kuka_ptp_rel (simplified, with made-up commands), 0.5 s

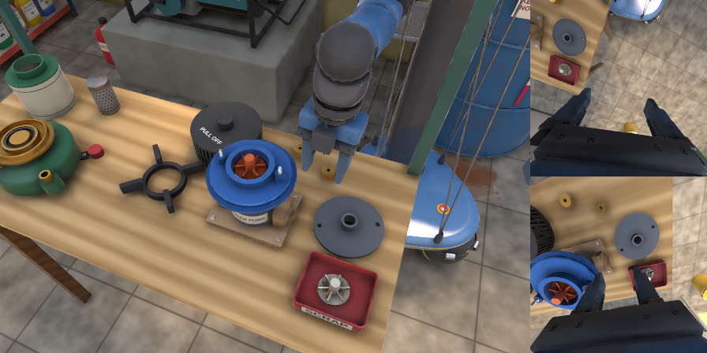R joints 14 20 93 -2 -108 4, 547 -337 183, 8 -5 -100, 32 95 -2, 50. L joints -24 52 63 0 -115 24, 638 -38 327, 0 0 -100, 0 100 0, 94. Torso joints 834. Base. Camera 973 -351 716, -59 -13 -80, -15 99 -4

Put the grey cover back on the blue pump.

R: PTP_REL {A1 -6.33, A2 -0.63, A3 -15.98, A4 0.90, A5 13.04, A6 -2.05}
